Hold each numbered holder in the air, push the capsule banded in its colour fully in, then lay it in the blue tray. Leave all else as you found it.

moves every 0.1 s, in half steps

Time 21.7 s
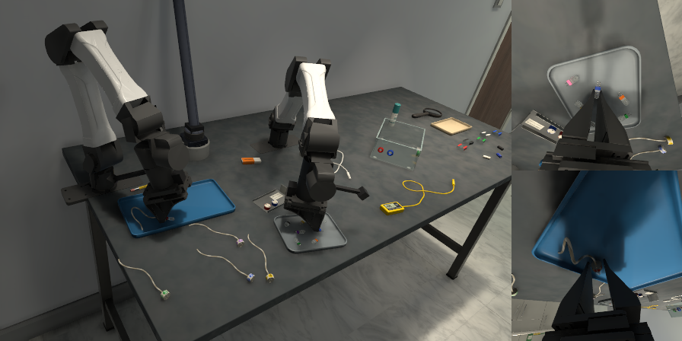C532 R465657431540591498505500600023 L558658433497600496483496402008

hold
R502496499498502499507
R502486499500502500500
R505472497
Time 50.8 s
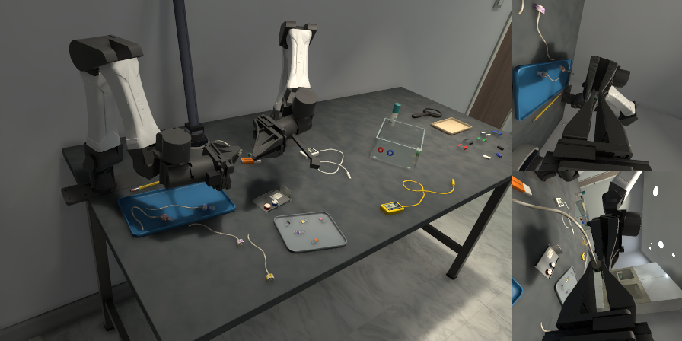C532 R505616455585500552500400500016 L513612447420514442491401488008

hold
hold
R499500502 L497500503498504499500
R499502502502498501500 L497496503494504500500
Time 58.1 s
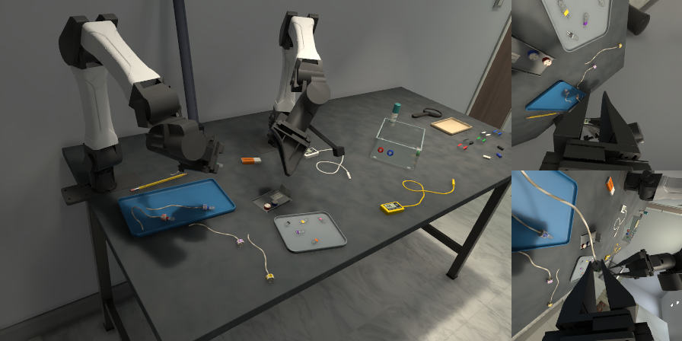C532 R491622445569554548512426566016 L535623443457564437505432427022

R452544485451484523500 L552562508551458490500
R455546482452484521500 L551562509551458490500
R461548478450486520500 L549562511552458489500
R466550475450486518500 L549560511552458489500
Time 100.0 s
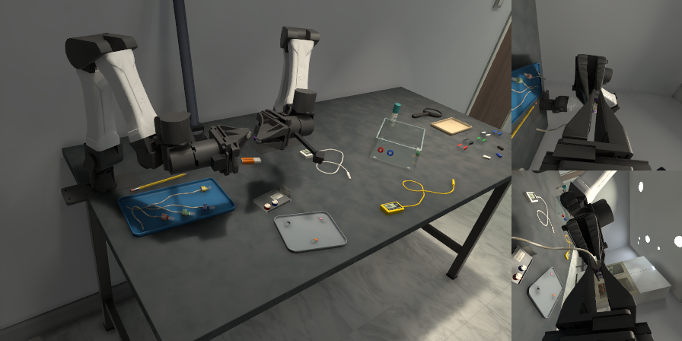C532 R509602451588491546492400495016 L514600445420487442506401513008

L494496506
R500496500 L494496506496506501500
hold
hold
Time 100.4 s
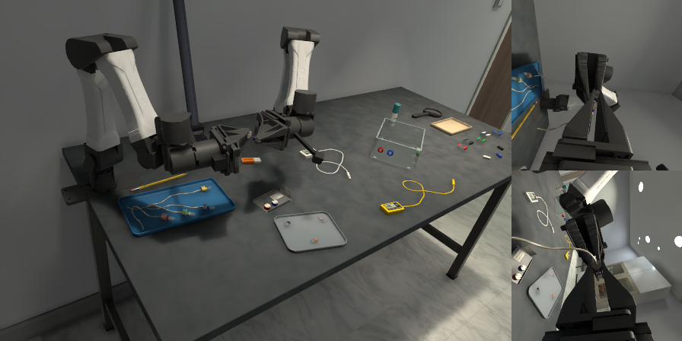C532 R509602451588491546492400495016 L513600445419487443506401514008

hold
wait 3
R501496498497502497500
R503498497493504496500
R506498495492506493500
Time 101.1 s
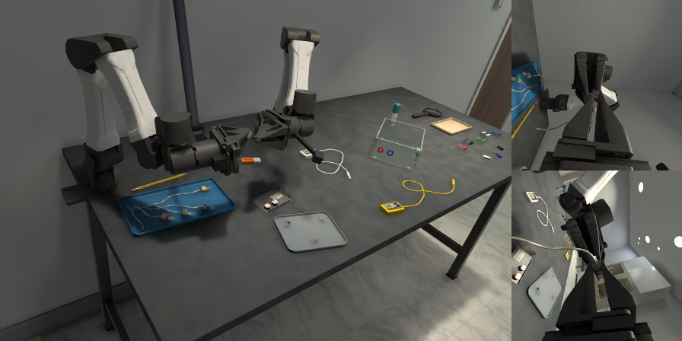C532 R509601451588491546492400495016 L513600445418486444506401515008

hold
R508498494494508494500
R510498495494508494500
R512496489494512494500
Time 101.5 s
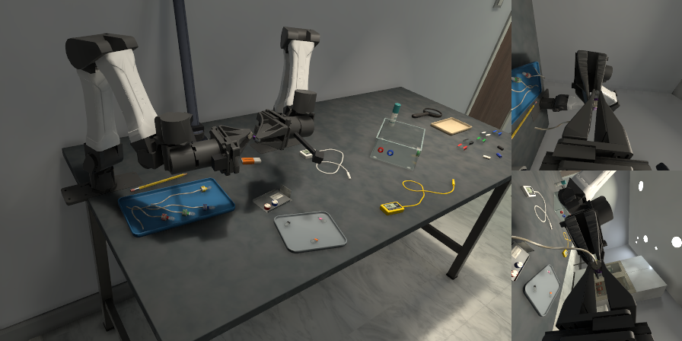C532 R510601450589490544490401498016 L513600445418486444506401515008

R516496482495516494500 L496500505500504500500
R519494472497520495500 L482502518499514498500
R524492463499526496500 L470504531499524496500
R524492463501524496500 L467504532
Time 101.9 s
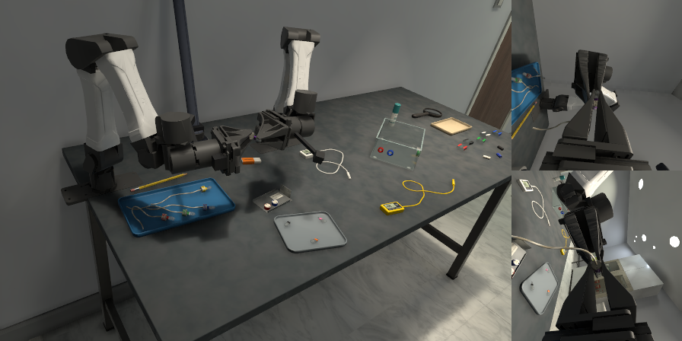C532 R511601449591490541489401500016 L513600446418486444506401515008

L467504532497524495500
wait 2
R530492449505534497500 L455508545499534491500
R538490430507544498500 L441512562499546489500
R546488410509556497500 L428514578498558485500
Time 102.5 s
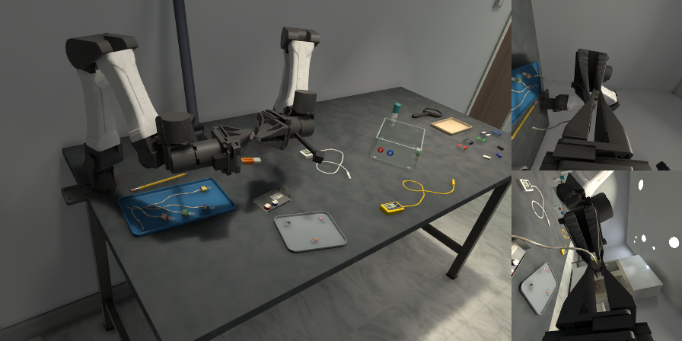C532 R511601449591490541489401500016 L512600446417486445506401516008

R553484395511566497500 L416518591497568482500
R552484390512568495500 L415518593497570482500
R552484392
hold
R547484401510562495500 L426518584497562482500
R538486424507550496500 L443514564498550487500
R528488450506534495500 L462508541500534492500
R513492477501518496500 L486506519501518496500
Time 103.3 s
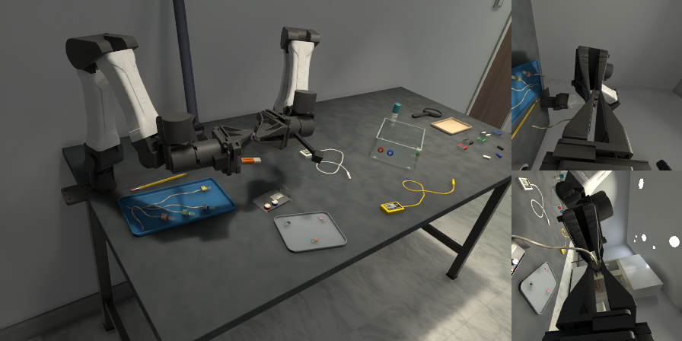C532 R512601448591490540489401500016 L511600447416486447506401516008

R501494498499504498500 L504502501502502499500
R493496508497498497500 L512500493502494501500
R490498512497494497500 L517500486503490503500
R490500512496494499500 L517500486503488503500
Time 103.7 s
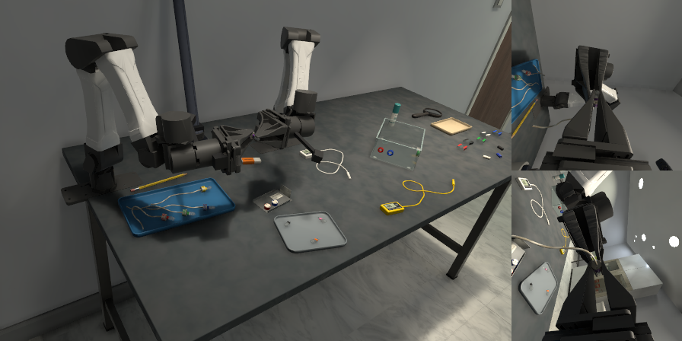C532 R511601449591490541489401500016 L513599446417486446506401516008

hold
L512500489
hold
hold
R498500501498498499500 L506504494503496503500
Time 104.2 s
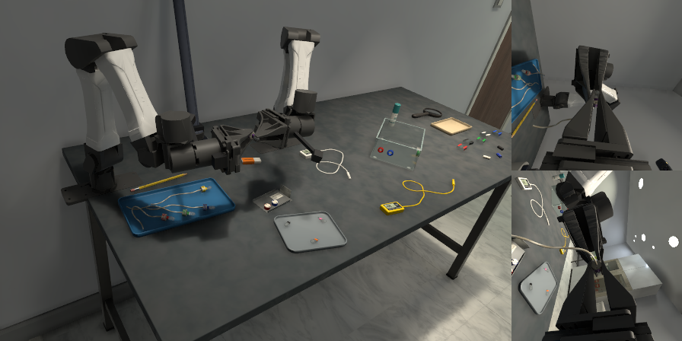C532 R511601450590490541489401500016 L513599446417486446506401516008

R501500496499502498500 L501504496502498501514
R501498496 L501504498
R501498496 L501502498502500501500
L501502498
R499498498498500499500 L502502499
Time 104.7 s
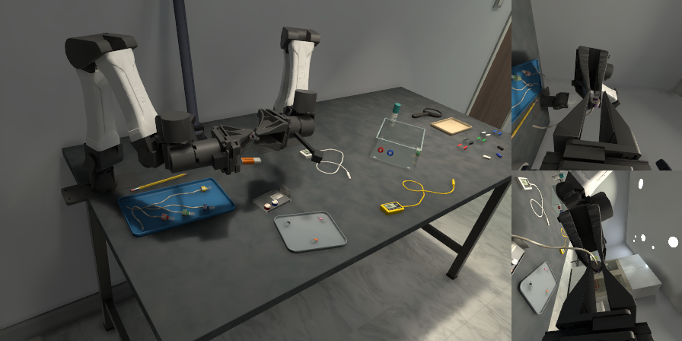C532 R511601450591490541488401500016 L513599446417486446506401516022

R495502496495500503500 L509502499502496501500
R489506495491498510500 L518500497500490500500
R481512494482496518500 L534500498498484499500
R474522496473494527500 L551502499498478499500
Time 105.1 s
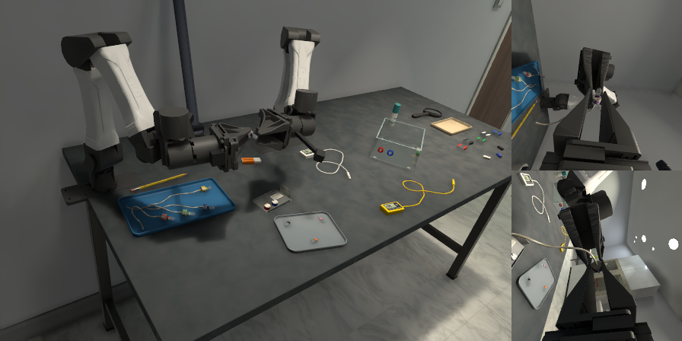C532 R510599448591493541489401506016 L515599446419486443506401516022

R470536497466494536500 L563504498498474499500
R466554500462494543500 L567504500498472501500
R463570505460494548500 L567504500498472501500
R458582514461492553500 L565502501496474501500
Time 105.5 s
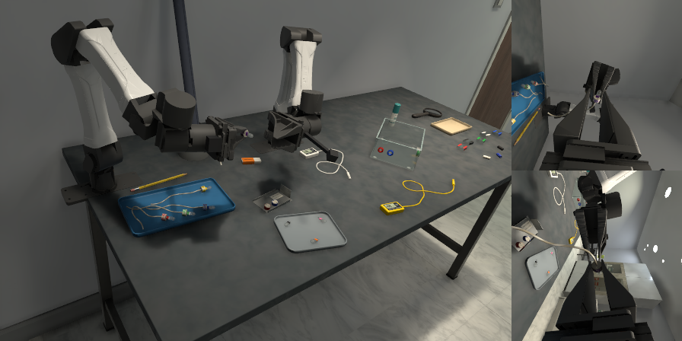C532 R507600447590511541500404527016 L525601446427486433504401515022

R455588518458492554500 L558496501494476500500
R453590517458492554500 L549494503494480498500
R453590517456492554500 L535490502494484498500
R454588515455494551500 L522490503
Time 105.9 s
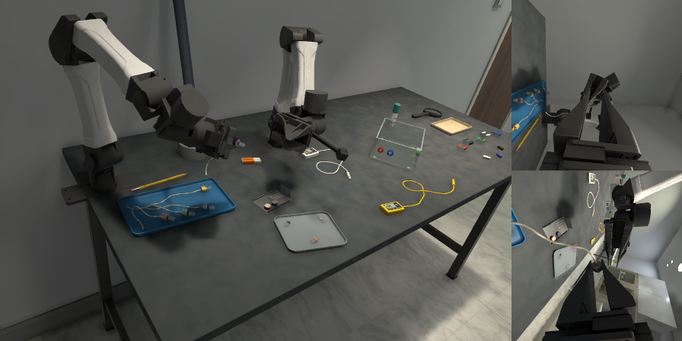C532 R503608449584537540517412545016 L531601447433485427503401517022

R456588514451494550500
R459588512450496547500
R462588507449496545500
R466586502447496544500 L504498499
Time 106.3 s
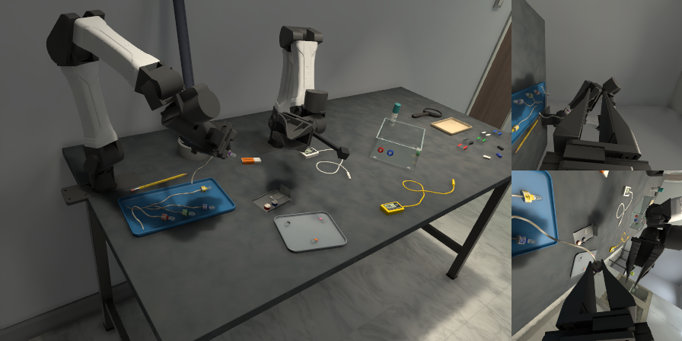C532 R499619453573560533530429563016 L532601447434485427503402517022

R471586498447498542500
R475586492445498542500
R478586489445498542500
R481586488446498540500
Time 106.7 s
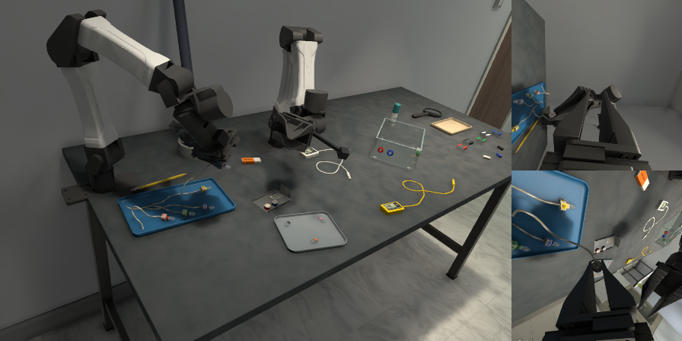C532 R497630456559578520538451578016 L532601447434485427503402517022

R484582485445500537500
R488580484446502534500
R489580482446504532500
R492578479449504530500
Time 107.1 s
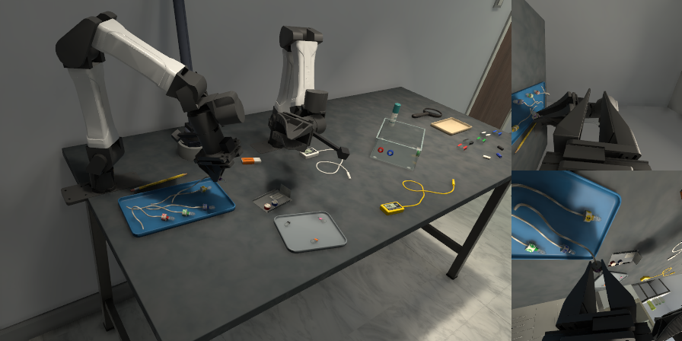C532 R495642457544590503542477588016 L532601447434485426503402517022

R496574478457504525500
R502566480466504517500
R503550482
R505532485
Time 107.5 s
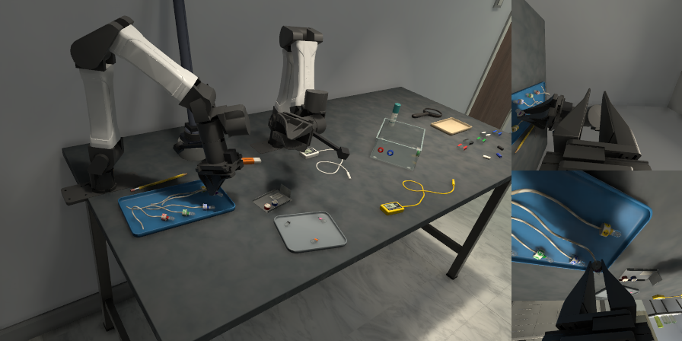C532 R494651455534593489543495590016 L532601447434485426503402517022

R508516488
hold
hold
hold
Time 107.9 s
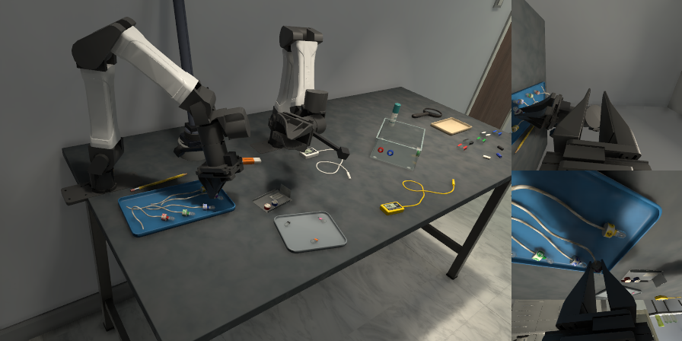C532 R494653454535593487543497590016 L532601447434485426503402517022

R504504499498500499500
R504508499498496499500
R504514499
R504518499498494499500
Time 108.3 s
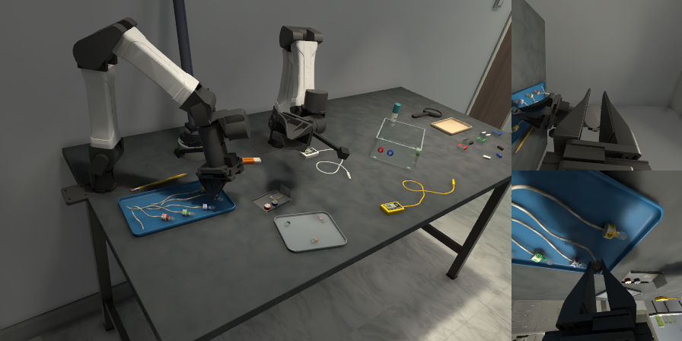C532 R494654454535593487543497590016 L532601447434485426503402517022

R506518500
R508518500
R508514500
R506510500
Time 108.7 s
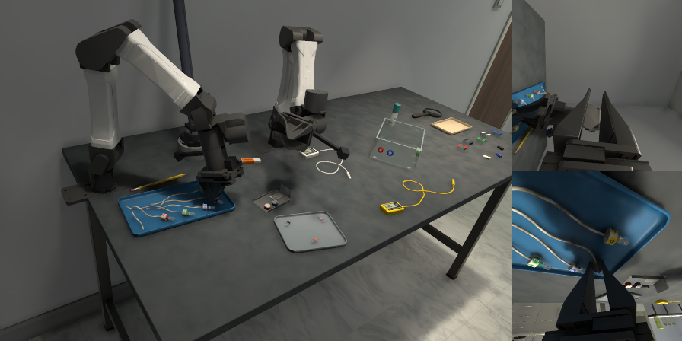C532 R494656454534593487542497591016 L532601447434485426503402517022

hold
hold
R504502499
R504502499501498498500
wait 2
R502502501501498498510
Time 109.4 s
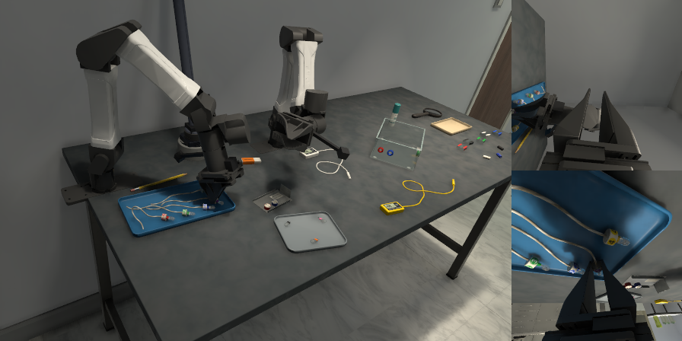C532 R495657454535593487542497591016 L532601447434485426503402517022

R502502501500498500507
hold
hold
R502498501
R500488500
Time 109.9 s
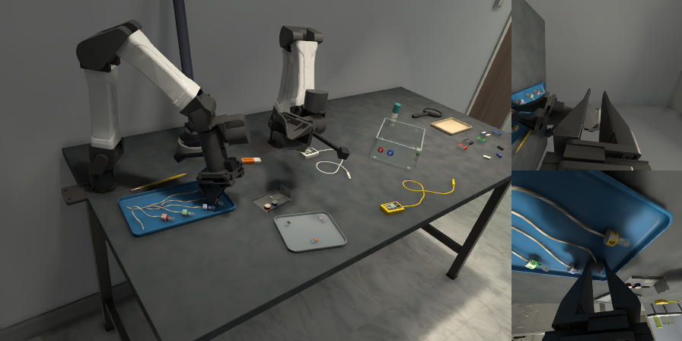C532 R495657454535593487542497591023 L532601447434485426503402517022

R495474496
R490446493501500502500
R482422490501498502500
R471410487
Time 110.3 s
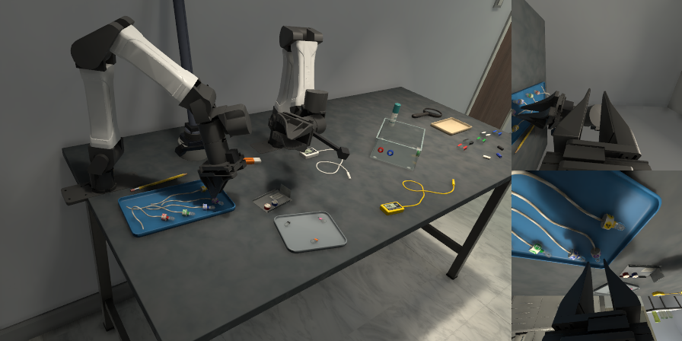C532 R496648453538591486542496591023 L532601447434485426503402517022

R455412484
R446424484
R448440486
R454460492
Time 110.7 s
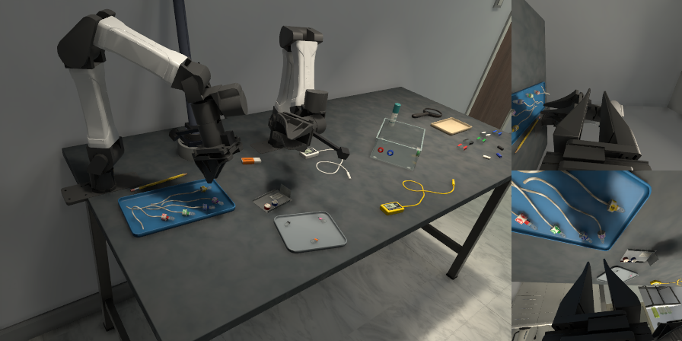C532 R492636450538591486542496590023 L532601447434485426503402517022

R465476498
hold
hold
hold
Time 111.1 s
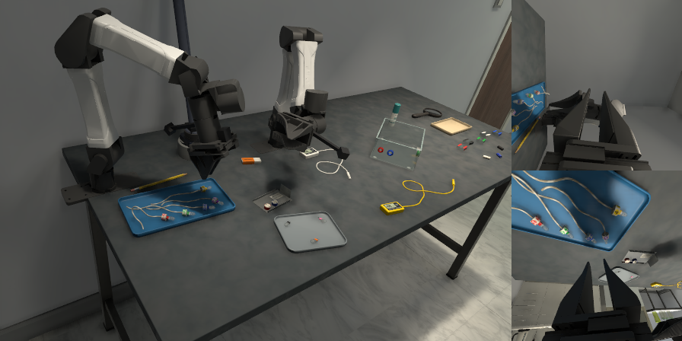C532 R489634449535593487542497591023 L532601447434485426503402517022

R493498502
hold
hold
hold
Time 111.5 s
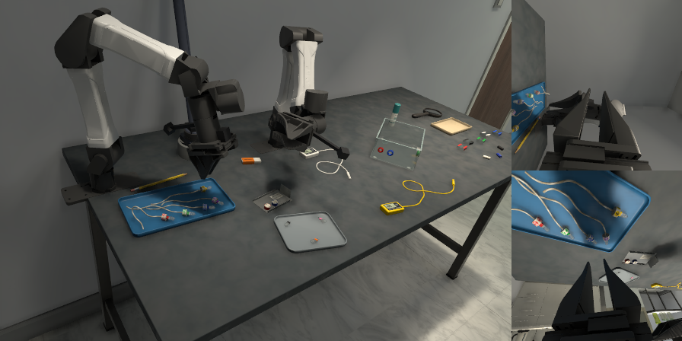C532 R488634450535593487542497591023 L532601447434485426503402517022

hold
hold
hold
hold
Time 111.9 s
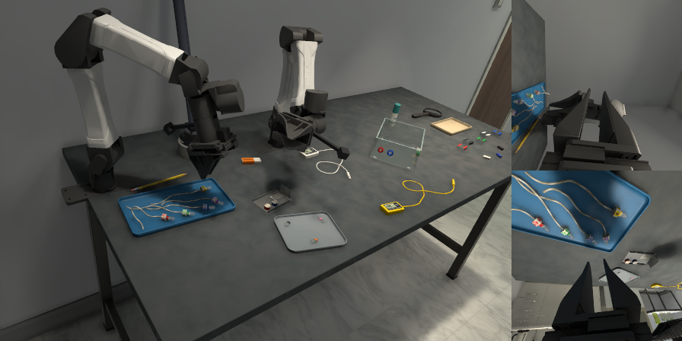C532 R488634450535593487542497591023 L532601447434485426503402517022

done
